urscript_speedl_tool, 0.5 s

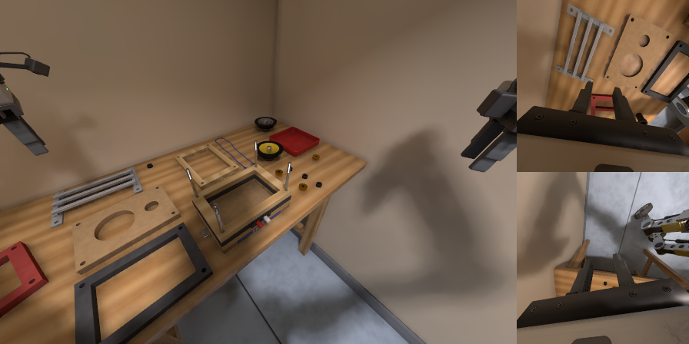R 412 191 265, -1 100 0, -47 0 -88, 37. L -476 194 319, 0 100 0, 76 0 -65, 37. Base. Head 0 40. Camera 1304, 0 65 76, 100 0 0

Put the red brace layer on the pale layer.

speedl(in_tool([-0.002, 0.000, 0.000, 0.00, 0.00, 0.00]), a=5) # right
rq_move(170) # right
speedl(in_tool([-0.001, 0.000, -0.001, 0.00, 0.00, 0.00]), a=5) # left
rq_move(170) # left
set_base([-0.174, -0.010, 0.208])
set_head([0.00, 0.00])
